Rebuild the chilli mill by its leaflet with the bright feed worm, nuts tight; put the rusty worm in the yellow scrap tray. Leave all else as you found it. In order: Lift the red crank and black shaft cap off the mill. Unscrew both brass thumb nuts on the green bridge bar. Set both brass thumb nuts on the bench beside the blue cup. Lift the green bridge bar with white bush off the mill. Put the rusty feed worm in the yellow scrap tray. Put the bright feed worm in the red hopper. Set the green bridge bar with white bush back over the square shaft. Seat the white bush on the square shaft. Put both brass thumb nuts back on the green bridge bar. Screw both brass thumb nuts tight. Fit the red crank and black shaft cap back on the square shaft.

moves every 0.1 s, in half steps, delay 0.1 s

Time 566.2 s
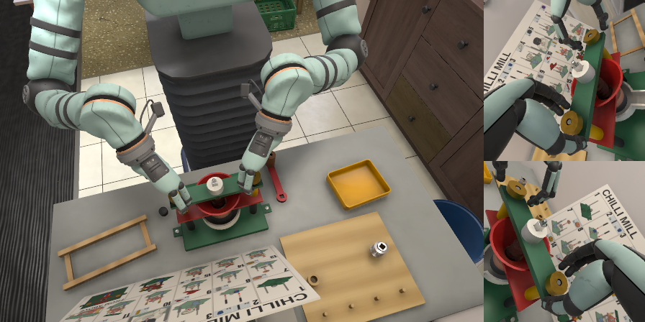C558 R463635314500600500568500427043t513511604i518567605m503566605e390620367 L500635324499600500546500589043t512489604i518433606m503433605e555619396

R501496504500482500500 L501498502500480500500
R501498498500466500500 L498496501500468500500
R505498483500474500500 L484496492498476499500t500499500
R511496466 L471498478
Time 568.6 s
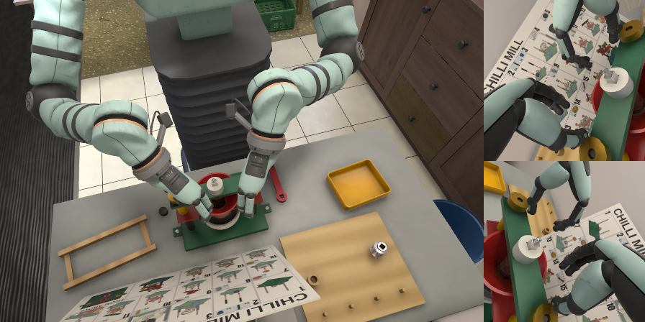C558 R472634309500600500580500440035t505520603i518568605m503568605e397617360 L500635313500600500529499596036t517481604i518433606m503432605e551615390

R467498522t509491501e476510521 L503498542t495509500
R460498502t505488501 L482496539t499510500
R466500481t500488501 L466498520t501508500
R480500466t496490501 L460498502t504506501
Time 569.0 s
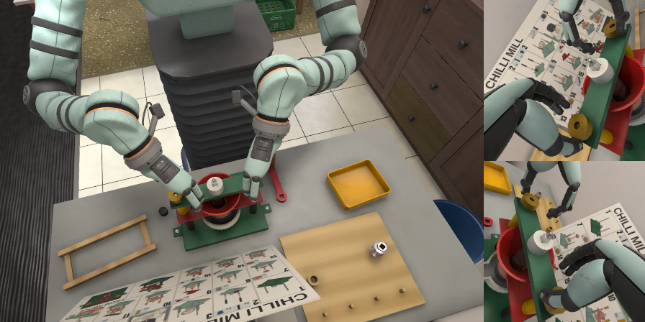C558 R467634313500600500580500440040t522515604i518568605m503568605e392618364 L501634321500600500529500596044t507489604i518433606m503432605e554618394

R502500461t491494500 L468498481t506502501
R521500468t490502500 L480500468t506498501
R535498486t492509500 L501498465t504494500
R542498507t496512500 L522498471t501492500
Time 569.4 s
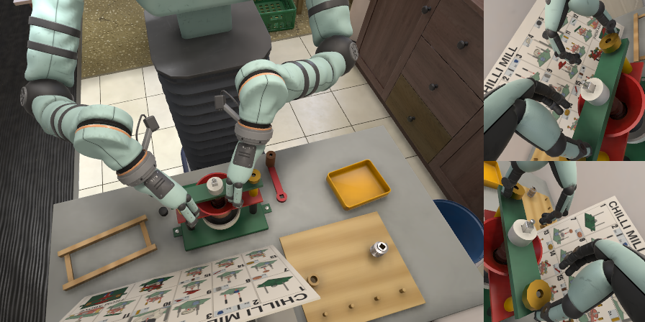C558 R467634306500600500580500440055t512500604i518568605m503568605e394616361 L494635317501600500529499596051t514496605i518433606m503432605e549616390

R535496526t502513500 L537496487t498492500
R522494541t507511501 L544496505t494495500
R498496545t511504501 L537498526t494500500
R478496538t509497501 L518498540t495504500
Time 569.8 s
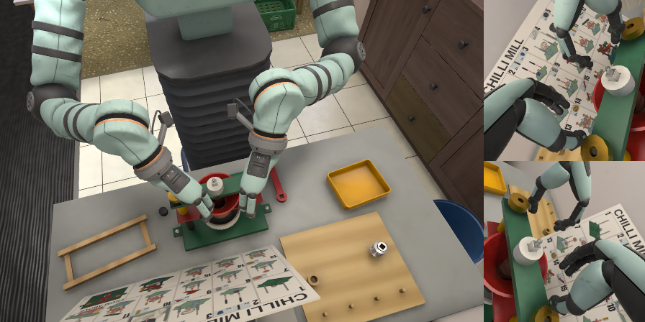C558 R472634310500600500580500440037t509518603i518568605m503568605e397617360 L501635313500600500529499596038t514483604i518433606m503432605e551615390

R464498517t505494501 L496496540t498505500
R460498496t502493501 L477496533t501505500
R469500475t498494501e494498500 L467498516t502503500
R487500463t496497500 L464500497t503500500
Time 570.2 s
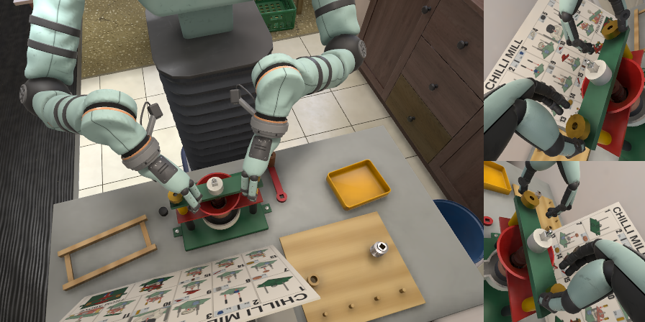C558 R466634312500600500580500440044t519511605i518568605m503568605e391617364 L500634322500600500529500596046t509491604i518433606m503432605e553618394

R509498465t495501500 L473498478t503498501
R528498474t496505500 L487498470t502496500
R539498492t499507500 L506496469t500496500
R540496513t501506500 L525496476
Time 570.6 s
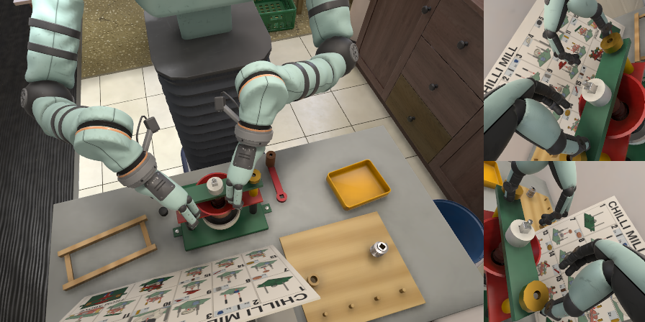C558 R467634305500600500580500440047t510508605i518568605m503568605e394616361 L494635316501600501529499596045t516490605i518433606m503432605e549616390

R529496530t503504500 L536496491t496498500
R512496540t505500500 L537496508t496501500
R491496541 L530496527t496504500
R475496533t503493500 L516498540t498506500
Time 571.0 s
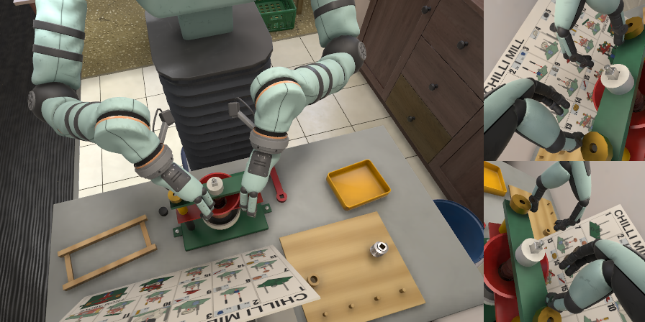C558 R472634310500600500580500440037t513518604i518568605m503568605e397617361 L501634314500600500529500596039t512484604i518433606m503432605e551615390

R463498513t500492500 L494498538t500506501
R463498492t498493500 L476498529t502504501
R474500474t497496500 L468498512t503502500
R487498470t496499500 L469498500t504499500
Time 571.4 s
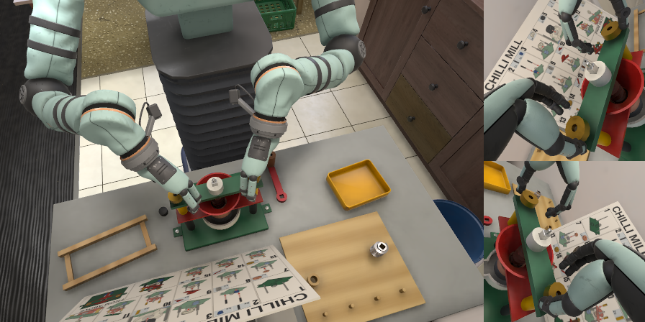C558 R465634312500600500580500440047t516508604i518568605m503568605e391617364 L499634321500600500529500596048t510493605i518433606m503432605e553618394

R491496502e497504505 L497498510t503496500
R491496535t498504500 L528496526t501496500
R493494535t500504500 L526494526t500497500
hold
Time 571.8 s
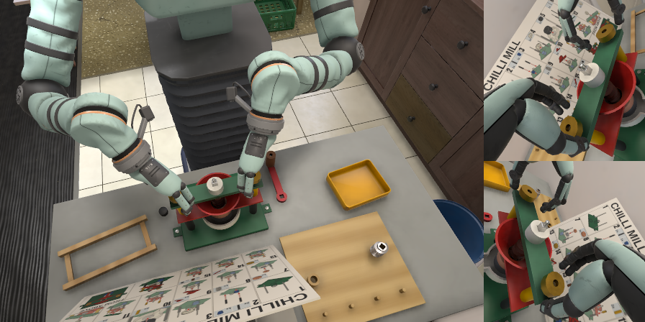C558 R463634313500600500580500440047t512508604i518568605m503568605e389618365 L500634324500600500529500596045t513490605i518433606m503432605e553619395

L501498504
R500500500
hold
hold
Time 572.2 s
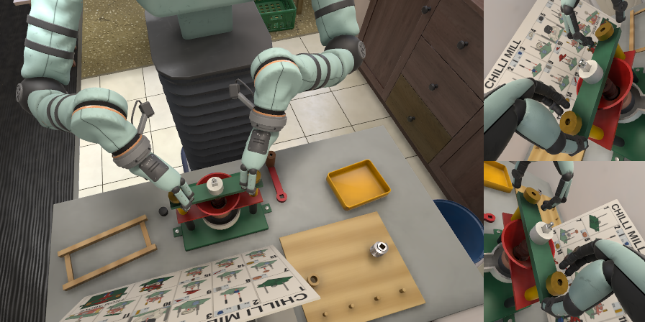C558 R463634314500600500580500440044t512511604i518568605m503568605e388618366 L500634324500600500529500596044t513489605i518433606m503432605e554619396

Rt500505500i500495500m500495500 Lt499495500i500505500m501505500
hold
Ri500495500 Li500505500m500505500
Rt500504500i500496500m500496500 Lt500496500i500506500m500505500
